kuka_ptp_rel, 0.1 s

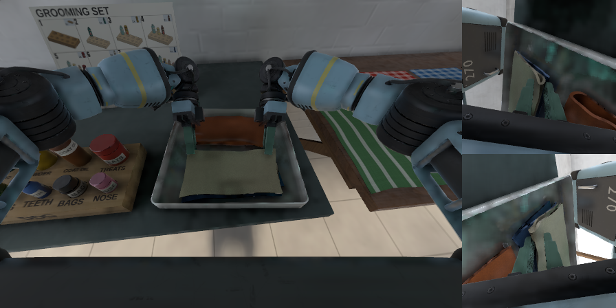R joints 123 16 -101 60 -43 112 -38, 482 -102 38, -79 10 -60, -60 0 80, 18. L joints 126 16 -107 61 -39 110 -40, 483 110 38, -79 -11 -60, 60 1 -80, 18. Torso joints 295. Base. Head 0 54. Camera 220 0 386, 58 0 -81, 0 -100 0

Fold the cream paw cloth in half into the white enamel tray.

R: PTP_REL {A1 0.37, A2 -0.71, A3 0.10, A4 -1.71, A5 -0.29, A6 0.81, A7 -0.68}
R: GRIP(17.7)
L: PTP_REL {A1 0.14, A2 -1.07, A3 0.12, A4 -2.28, A5 -0.58, A6 1.22, A7 -1.15}
